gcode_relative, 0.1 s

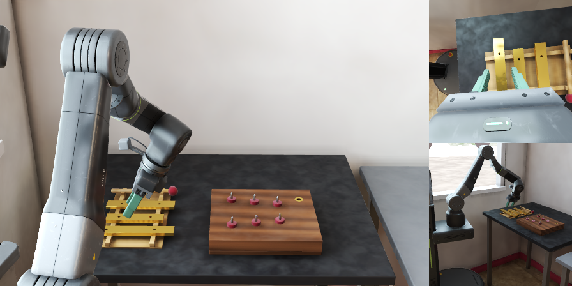R 546 64 891, -11 48 -87, 98 22 0, 49. Camera -633 -439 1644, 88 21 -42, 23 -97 -1

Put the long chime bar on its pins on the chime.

G91 G1 X0.0 Y-2.3 Z-12.4
